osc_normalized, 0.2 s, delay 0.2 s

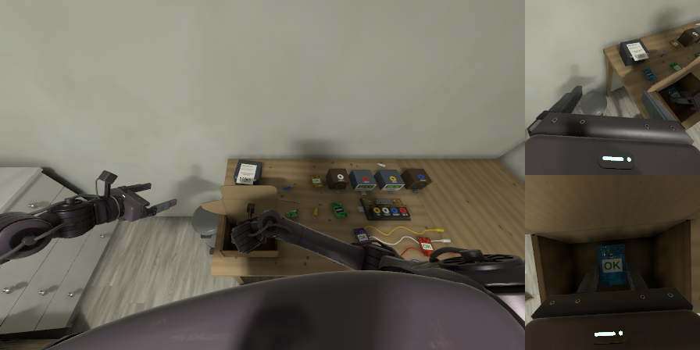R 357 -9 859, 34 -6 -94, -18 -98 0, 49. L 476 266 1043, 58 -50 -64, -65 -76 0, 110. Base. Head -10 53. Camera 127 -11 1547, 59 -11 -80, -18 -98 0

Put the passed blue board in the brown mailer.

[0.002, -0.002, -0.056, -0.008, -0.001, 0.010, -0.20, 0.000, 0.000, 0.000, 0.000, 0.000, 0.000, -1.00, 0.000, 0.000, 0.000, 0.000, 0.000]
